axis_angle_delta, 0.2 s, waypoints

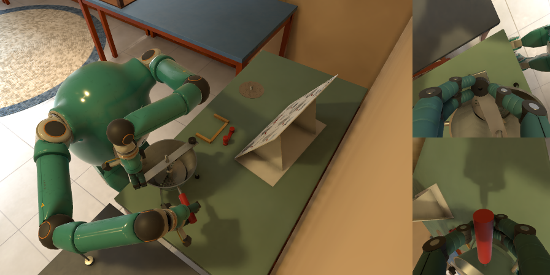R 567 -114 131, -2 60 -80, -33 -76 -56, 8, tips 0 -11 145, 12 10 147, -12 18 146. L 366 -146 174, -1 -1 -100, -88 47 1, 18, tips 0 18 145, 12 -17 146, -12 -18 146. Base. Camera 850 -354 967, -41 47 -78, 77 64 -2

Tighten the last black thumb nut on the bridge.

right position: 0.0 0.0 0.1; rotation: -0.30 0.89 -0.35 0.1; gripper: 0.0; thumb: 0.0 0.2 -0.1; index: 0.0 -0.2 -0.1; middle: 0.0 -0.5 -0.1
left position: 0.2 0.2 -0.1; rotation: 0.00 -0.01 -1.00 26.3; gripper: 0.4; thumb: 0.0 0.0 0.0; middle: 0.0 0.0 0.0
base: 0.0 0.0 0.0
